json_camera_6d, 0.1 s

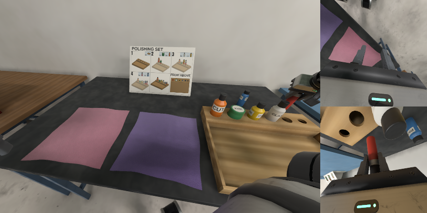R 580 -43 461, 34 29 89, -83 -36 43, 26. L -337 89 203, 0 78 63, -91 26 -32, 44. Base. Head -24 39. Camera 398, 0 -78 -63
{"right": {"position": [0.580, -0.043, 0.461], "rotation": [-0.446, 0.887, -0.118, -0.827, -0.358, 0.434], "gripper": 0.026}, "left": {"position": [-0.337, 0.089, 0.203], "rotation": [0.410, 0.573, -0.709, -0.912, 0.257, -0.319], "gripper": 0.044}, "base": [0.000, 0.000, 0.000], "head": [-0.425, 0.682]}

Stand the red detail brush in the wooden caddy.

{"right": {"position": [0.580, -0.043, 0.460], "rotation": [-0.447, 0.887, -0.117, -0.826, -0.359, 0.434], "gripper": 0.000}, "left": {"position": [-0.337, 0.089, 0.203], "rotation": [0.410, 0.574, -0.709, -0.912, 0.257, -0.319], "gripper": 0.044}, "base": [0.000, 0.000, -0.004], "head": [-0.423, 0.681]}
